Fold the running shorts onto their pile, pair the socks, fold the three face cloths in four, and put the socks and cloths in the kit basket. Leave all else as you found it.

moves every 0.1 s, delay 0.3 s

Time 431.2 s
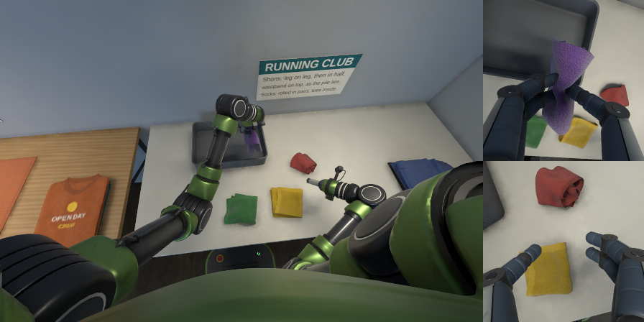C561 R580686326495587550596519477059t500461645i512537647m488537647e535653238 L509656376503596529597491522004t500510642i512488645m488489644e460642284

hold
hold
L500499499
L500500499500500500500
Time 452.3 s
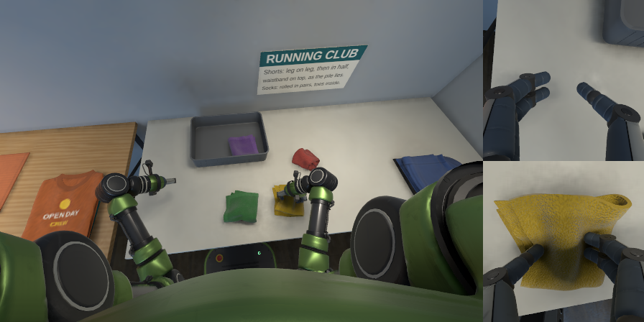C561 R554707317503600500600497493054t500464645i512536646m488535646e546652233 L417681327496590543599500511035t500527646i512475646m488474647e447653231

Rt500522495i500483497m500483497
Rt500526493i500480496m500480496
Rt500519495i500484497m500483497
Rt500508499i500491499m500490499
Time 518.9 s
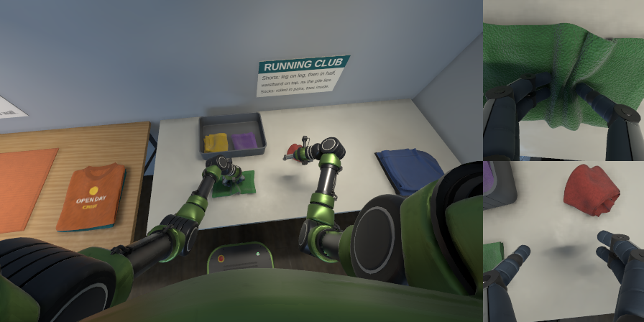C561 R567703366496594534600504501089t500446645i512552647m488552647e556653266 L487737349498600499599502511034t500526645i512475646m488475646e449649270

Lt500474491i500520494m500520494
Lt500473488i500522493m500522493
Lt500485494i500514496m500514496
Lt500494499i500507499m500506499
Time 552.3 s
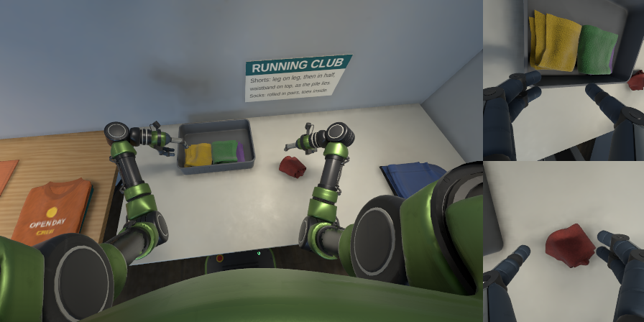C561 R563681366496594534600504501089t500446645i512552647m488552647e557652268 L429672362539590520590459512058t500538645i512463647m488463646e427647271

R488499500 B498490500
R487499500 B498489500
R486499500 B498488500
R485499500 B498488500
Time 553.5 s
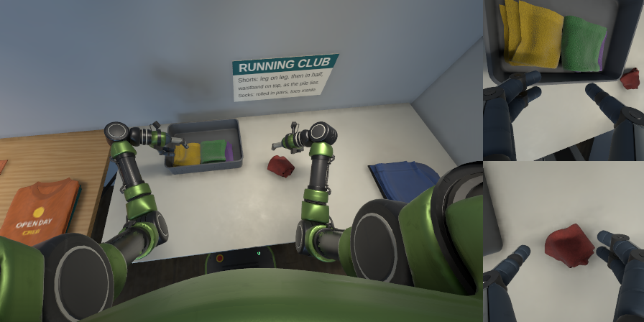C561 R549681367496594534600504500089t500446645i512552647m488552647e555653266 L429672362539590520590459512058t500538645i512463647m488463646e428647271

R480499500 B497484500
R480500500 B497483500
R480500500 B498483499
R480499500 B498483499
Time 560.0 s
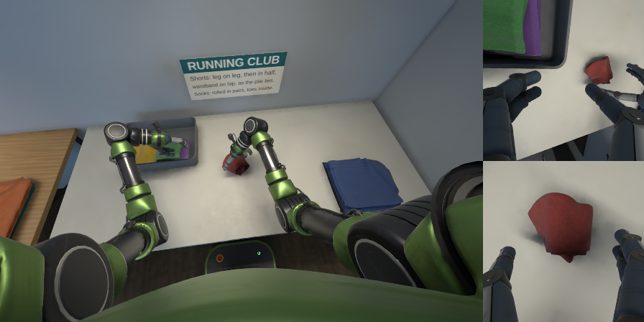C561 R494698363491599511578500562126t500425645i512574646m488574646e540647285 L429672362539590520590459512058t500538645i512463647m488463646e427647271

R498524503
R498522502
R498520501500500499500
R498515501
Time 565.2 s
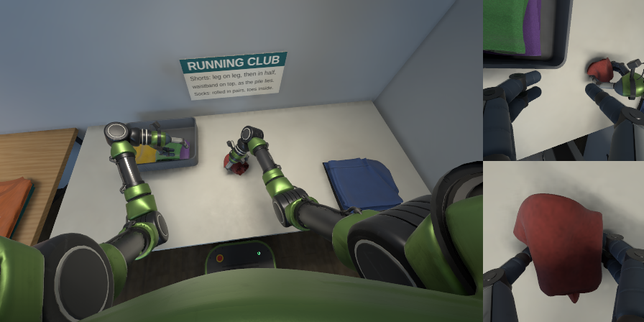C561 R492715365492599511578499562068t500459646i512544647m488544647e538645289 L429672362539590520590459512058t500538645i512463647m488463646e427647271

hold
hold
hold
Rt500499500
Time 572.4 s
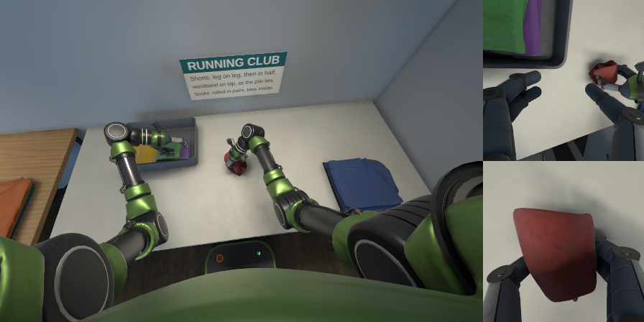C561 R492709365491599512579500561033t500474645i512525647m488524647e539646287 L429672362539590520590459512058t500538645i512463647m488463646e427647271

R500486499501501501500
R500489499
R501491500500501500500
hold
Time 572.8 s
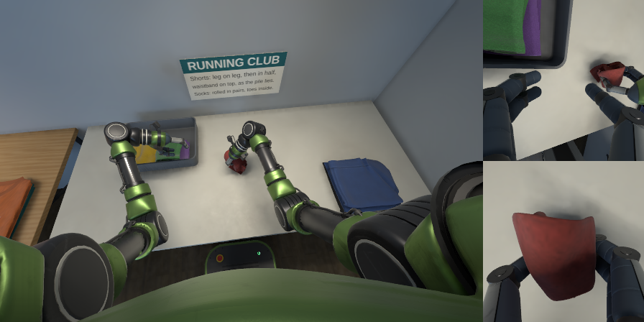C561 R492704365490599513580500561033t500474645i512525647m488524647e539646286 L429672362539590520590459512058t500538645i512463647m488463646e427647271

hold
R500498499
hold
hold
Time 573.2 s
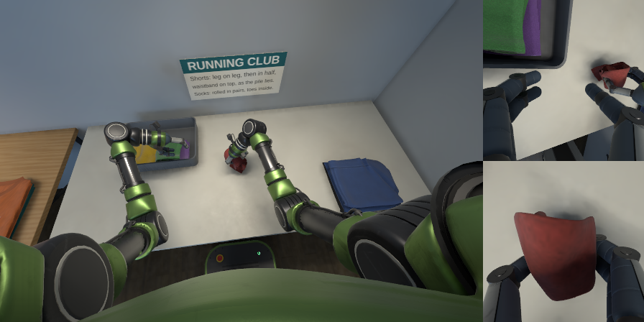C561 R492701365490599513580500560033t500474645i512525647m488524647e540646286 L429672362539590520590459512058t500538645i512463647m488463646e427647271

hold
R501500499
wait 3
R501492499501502499500
R500484500502504498500
R500475501503506497500
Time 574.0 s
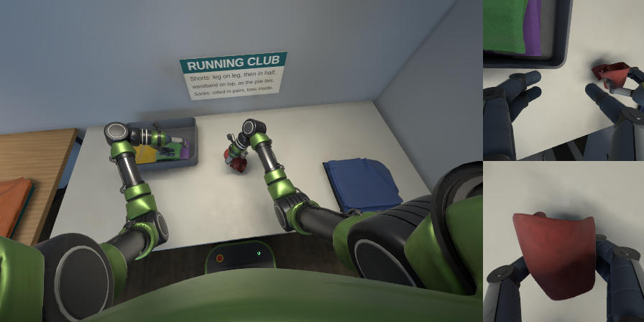C561 R492701365490599513580500560033t500474645i512525647m488524647e540646286 L429672362539590520590459512058t500538645i512463647m488463646e427647271

R501470503503508496500
R501468506503510497500
R502469509502511498500
R503472512502512500500
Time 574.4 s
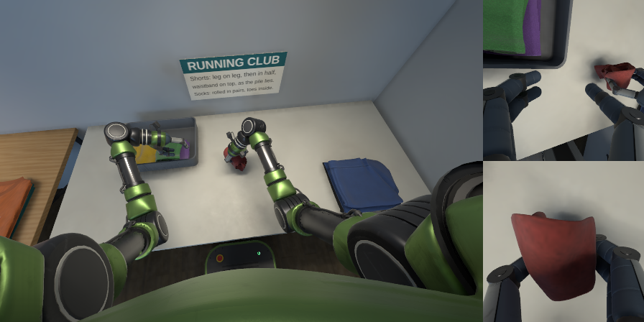C561 R492697365493599516583497556033t500474645i512525647m488524647e539647285 L429672362539590520590459512058t500538645i512463647m488463646e427647271

R505476515501513501500
R507479519501513502500
R509482523501512502500
R510484526502512502500
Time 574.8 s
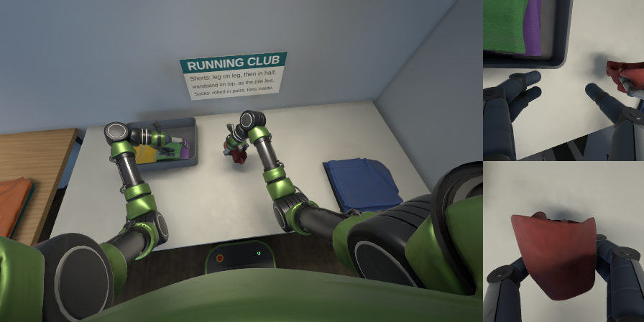C561 R492686368498598519589493545033t500474645i512525647m488524647e539646286 L429672362539590520590459512058t500538645i512463647m488463646e427647271

R511487528502512503500
R511490527501512503500
R510493525501510503500
R508496520501508502500
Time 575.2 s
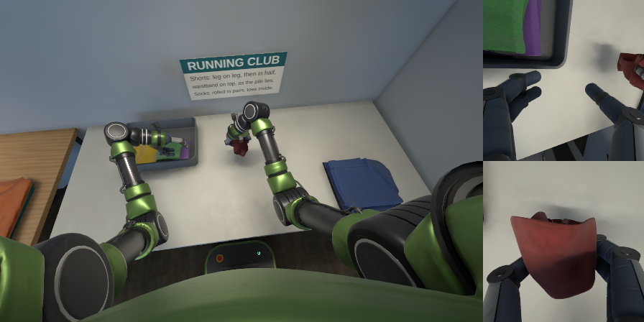C561 R495679376499598521595495531033t500474645i512525647m488524647e539644290 L429672362539590520590459512058t500538645i512463647m488463646e427647271

R506498516501506502500
hold
R502499503
hold
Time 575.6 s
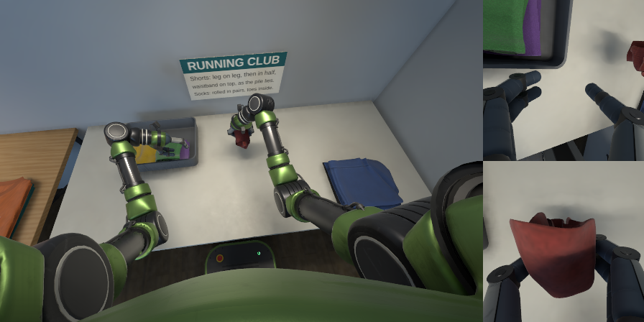C561 R498677386498598522598498518033t500474645i512525647m488524647e539642295 L429672361539590520590459512058t500538645i512463647m488463646e427647271

hold
hold
hold
hold
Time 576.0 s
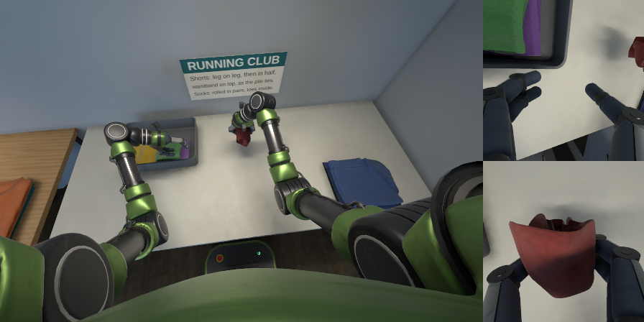C561 R499677388498598522599499515033t500474645i512525647m488524647e539641297 L429672361539590520590459512058t500538645i512463647m488463646e427647271

hold
R501499499 B500501501
B501503501
B501505502
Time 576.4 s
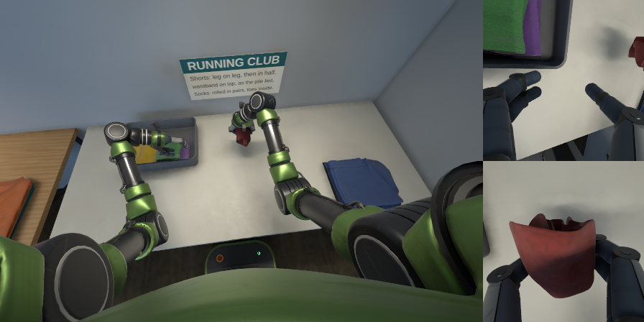C561 R499677388498597522599499515033t500474645i512525647m488524647e539641297 L429672361539590520590459512058t500538645i512463647m488463646e427647271

B502506502
B502507503
B502509503
B502509503
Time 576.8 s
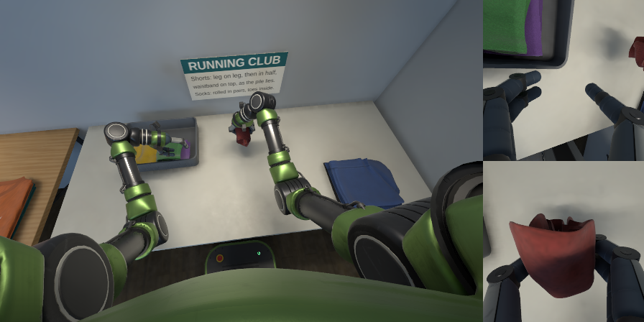C561 R499677388498597522599499515033t500474645i512525647m488524647e539641297 L429672361538590520590459512058t500538645i512463647m488463646e427647271

B502509503
B503510504
B503510504
B502510504
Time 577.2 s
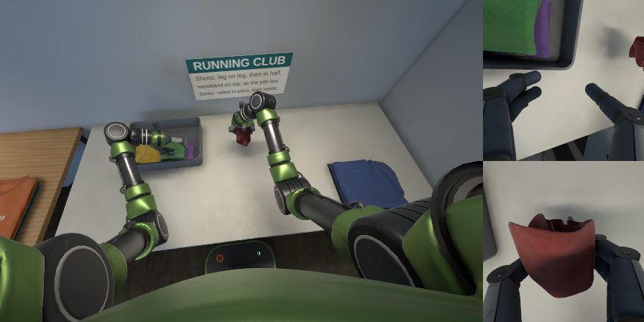C561 R499677388498597522599499515033t500474645i512525647m488524647e539641297 L429672361538590520590459512058t500538645i512463647m488463646e427647271

B502509503
B502508503
B502507503
B502507503
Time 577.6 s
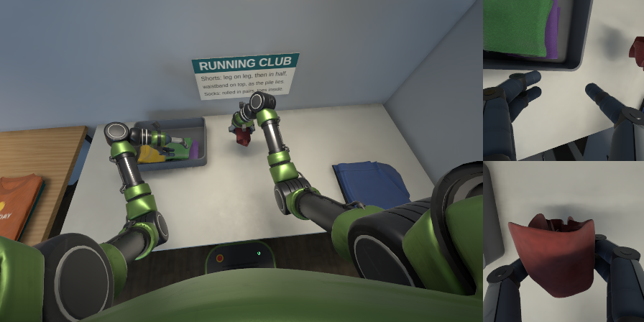C561 R499677388498597522599499515033t500474645i512525647m488524647e540641296 L429672361539590520590459512058t500538645i512463647m488463646e427647271

B502506502
B501504501
hold
hold
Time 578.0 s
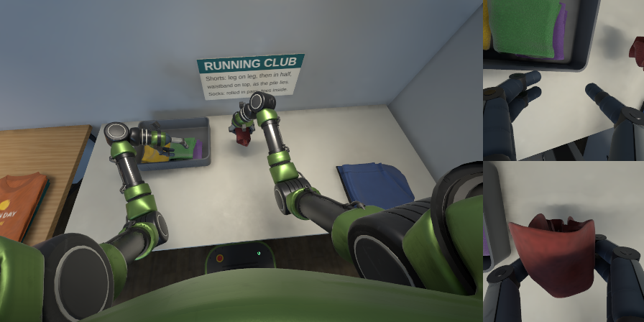C561 R499677388498597522599499515033t500474645i512525647m488524647e539641297 L429672361539590520590459512058t500538645i512463647m488463646e427647271

B500501501
B501503501
B501504502
B501505502
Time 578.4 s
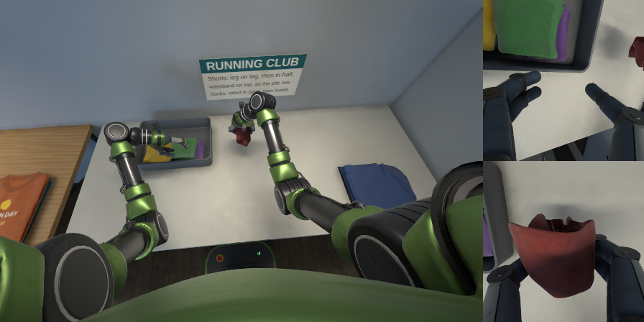C561 R499677388498597522599499515033t500474645i512525647m488524647e540641296 L429672361539590520590459512058t500538645i512463647m488463646e427647271

B502507503
B502509503
B502509503
B502509503
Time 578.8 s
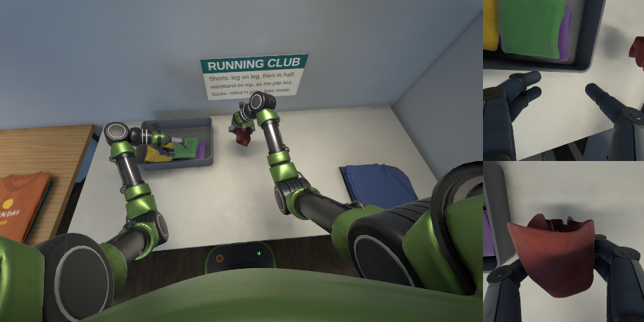C561 R499677388498597522599499515033t500474645i512525647m488524647e539641297 L429672361538590520590459512058t500538645i512463647m488463646e427647271

B503509504
B503510504
B502510504
B502509503
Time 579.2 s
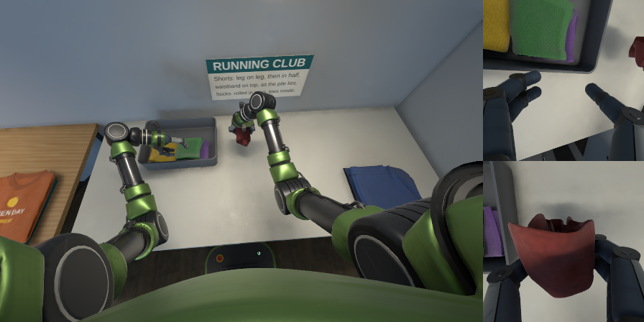C561 R499677388498597522599499515033t500474645i512525647m488524647e540641297 L429672361539590520590459512058t500538645i512463647m488463646e427647271

B502508503
B502508503
B502507503
B502505502
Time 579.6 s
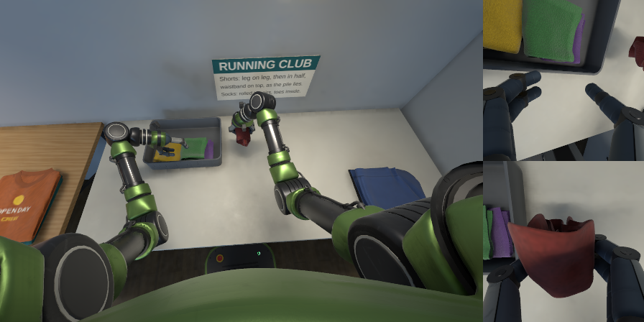C561 R499677388498597522599499515033t500474645i512525647m488524647e540641296 L429672361539590520590459512058t500538645i512463647m488463646e427647271

B501503501
B500502500
hold
B500501501
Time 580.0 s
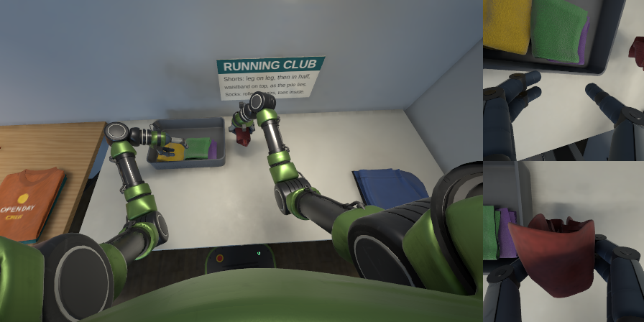C561 R499677388498597522599499515033t500474645i512525647m488524647e540641297 L429672361539590520590459512058t500538645i512463647m488463646e427647271

B501503502
B501505502
B502506502
B502507502
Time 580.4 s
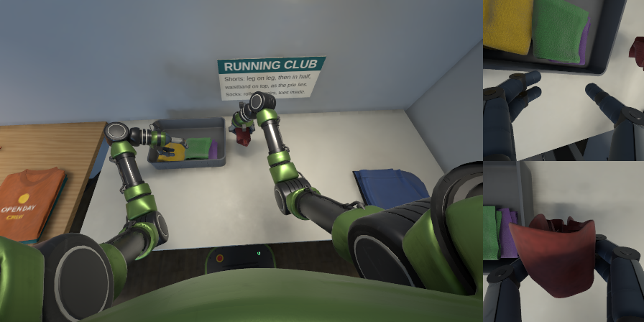C561 R499677388498597522599499515033t500474645i512525647m488524647e539641297 L429672361538590520590459512058t500538645i512463647m488463646e427647271

B502508503
B502509503
B502509504
B502509504
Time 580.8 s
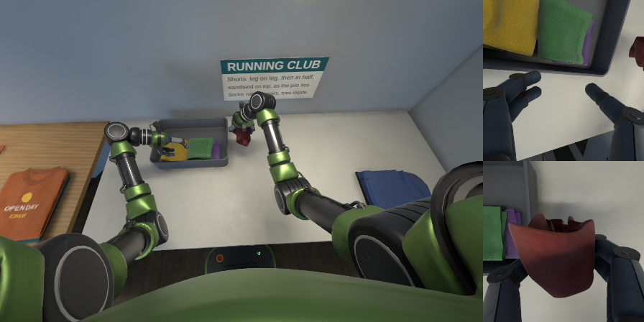C561 R499677388498597522599499515033t500474645i512525647m488524647e539641297 L429672362539590520590459512058t500538645i512463647m488463646e427647271

B503510504
B503510503
B502509503
B502508503
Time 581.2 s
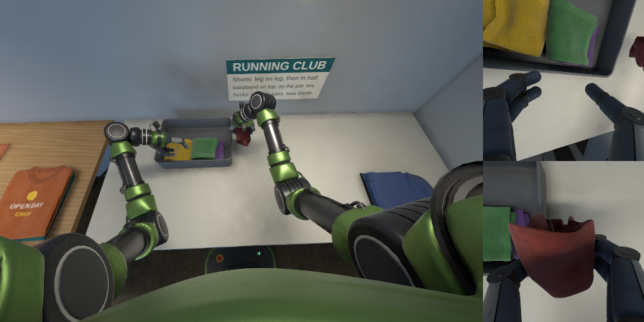C561 R499677388498597522599499515033t500474645i512525647m488524647e539641297 L429672361539590520590459512058t500538645i512463647m488463646e427647271

B502507503
B502506502
B501505502
B501504502
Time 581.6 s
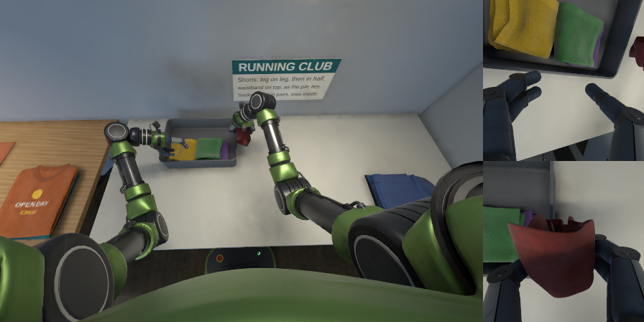C561 R499677388498597522599499515033t500474645i512525647m488524647e539641297 L429672361539590520590459512058t500538645i512463647m488463646e427647271

hold
hold
B500501500
B500502501
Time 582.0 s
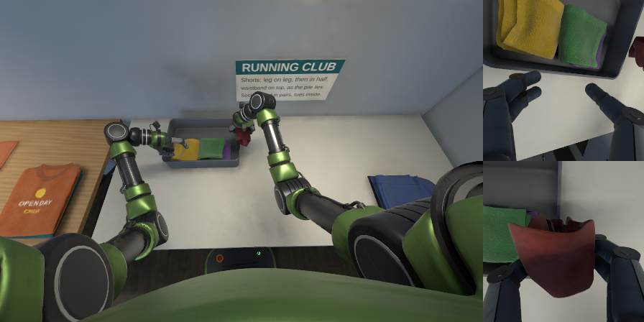C561 R499677388498597522599499515033t500474645i512525647m488524647e540641296 L429672361539590520590459512058t500538645i512463647m488463646e427647271

B501504501
B501505502
B502507502
B502508503
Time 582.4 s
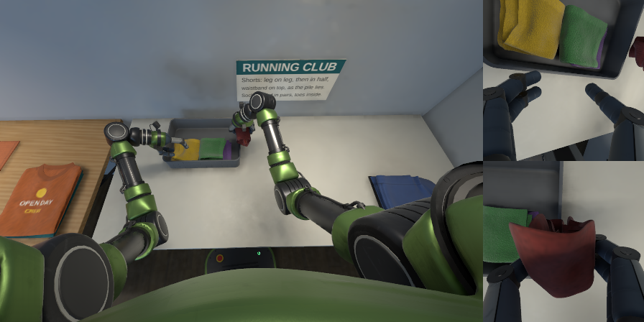C561 R499677388498597522599499515033t500474645i512525647m488524647e539641297 L429672361538590520590459512058t500538645i512463647m488463646e427647271

B502508503
B502508503
B503509503
B503510504
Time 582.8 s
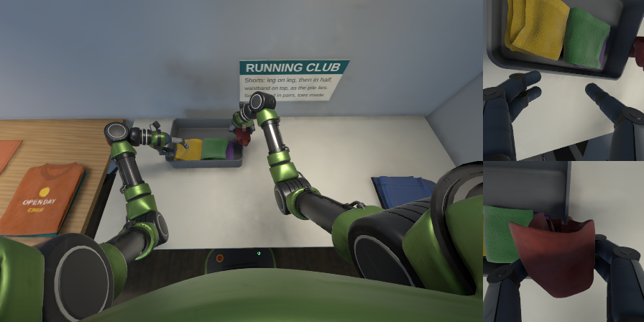C561 R499677388498597522599499515033t500474645i512525647m488524647e539641297 L429672362538590520590459512058t500538645i512463647m488463646e427647271

B502510504
B502510504
B502510504
B503510504
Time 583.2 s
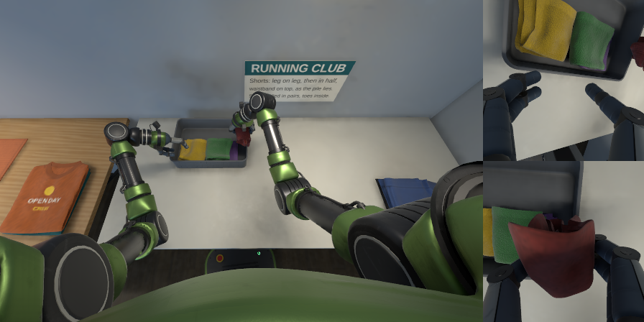C561 R499677388498597522599499515033t500474645i512525647m488524647e539641297 L429672361538590520590459512058t500538645i512463647m488463646e427647271

B503509503
B502508503
B501508503
B502507503
